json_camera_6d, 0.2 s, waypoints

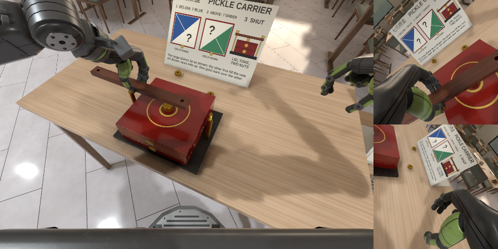R 366 -63 392, 1 57 82, -38 -76 53, 47, tips 15 16 124, 24 78 125, 6 78 125, -10 40 66, -21 39 59. L -137 -113 455, 0 58 82, -43 74 -52, 24, tips 15 -26 124, 24 -65 125, 6 -65 125, -10 -43 56, -22 -42 51. Base. Head 0 55. Camera 503, 0 -57 -82
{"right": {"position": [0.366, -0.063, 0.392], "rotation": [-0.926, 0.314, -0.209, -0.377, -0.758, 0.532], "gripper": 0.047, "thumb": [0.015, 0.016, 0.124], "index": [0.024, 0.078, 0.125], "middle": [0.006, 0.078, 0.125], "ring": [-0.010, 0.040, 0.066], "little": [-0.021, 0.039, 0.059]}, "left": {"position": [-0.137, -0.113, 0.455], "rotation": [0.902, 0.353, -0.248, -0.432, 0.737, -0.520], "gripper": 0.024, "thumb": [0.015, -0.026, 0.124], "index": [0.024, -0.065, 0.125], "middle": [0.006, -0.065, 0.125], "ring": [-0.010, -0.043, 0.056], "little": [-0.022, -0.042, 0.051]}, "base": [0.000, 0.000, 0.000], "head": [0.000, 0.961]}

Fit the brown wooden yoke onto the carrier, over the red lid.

{"right": {"position": [0.366, -0.063, 0.392], "rotation": [-0.926, 0.314, -0.209, -0.377, -0.758, 0.532], "gripper": 0.047, "thumb": [0.015, 0.016, 0.124], "index": [0.024, 0.078, 0.125], "middle": [0.006, 0.078, 0.125], "ring": [-0.010, 0.040, 0.065], "little": [-0.021, 0.039, 0.059]}, "left": {"position": [-0.097, -0.106, 0.455], "rotation": [0.906, 0.348, -0.243, -0.424, 0.739, -0.523], "gripper": 0.010, "thumb": [0.017, -0.051, 0.116], "index": [0.022, -0.053, 0.122], "middle": [0.005, -0.053, 0.120], "ring": [-0.010, -0.044, 0.056], "little": [-0.021, -0.042, 0.051]}, "base": [0.000, 0.000, 0.000], "head": [0.000, 0.960]}
